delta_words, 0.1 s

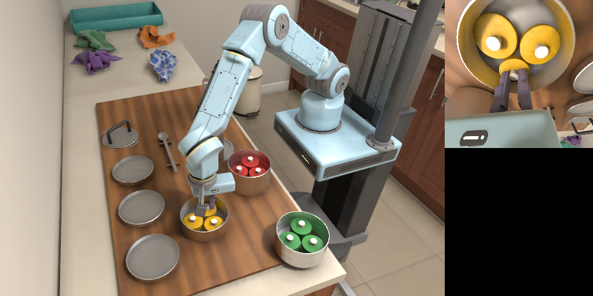R -50 654 583, 0 100 0, -98 0 -21, 14. Base. Camera 1544, 0 62 78, 100 0 0

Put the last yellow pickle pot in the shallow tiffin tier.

R right 0 open 15 B500500500
